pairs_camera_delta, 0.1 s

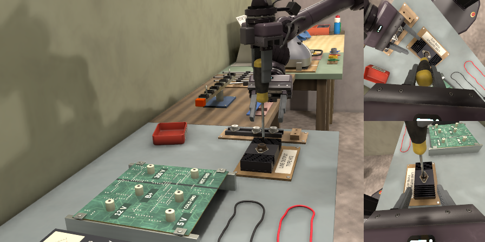R 215 -12 1012, -22 83 -52, -94 -4 34, 60. L 185 -104 917, 8 95 30, 29 26 -92, 31. Base. Camera 397, -8 -95 -30

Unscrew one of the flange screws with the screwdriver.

R: position x=+0 y=+0 z=+0 | L: position x=+0 y=+0 z=+0 rotation rx=+2.5 ry=+27.5 rz=+8.9 grip=-31 | base forward=+0 left=+0 turn_left=+0.0
